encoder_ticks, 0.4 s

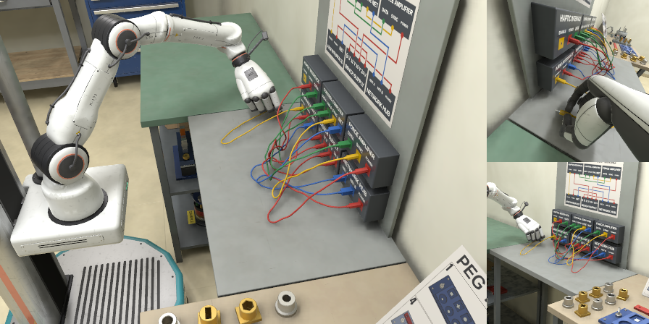R joints -36 36 77 -71 88 116, 711 259 20, 39 6 -92, 14 -99 0, 0, tips 25 54 154, 28 79 156, 9 62 90, -14 58 81, -31 59 73. Torso joints 320. Base. Camera 428 -953 775, 11 78 -62, 99 -16 -3
1639,2456,2920,1246,3046,3368,0,25,54,154,28,79,156,9,62,90,-14,58,81,-31,59,73,320,0,0,2048

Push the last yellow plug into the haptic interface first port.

1637,2486,2801,1194,3264,3321,0,26,67,147,28,66,149,9,64,88,-15,62,79,-30,60,71,320,0,0,2048
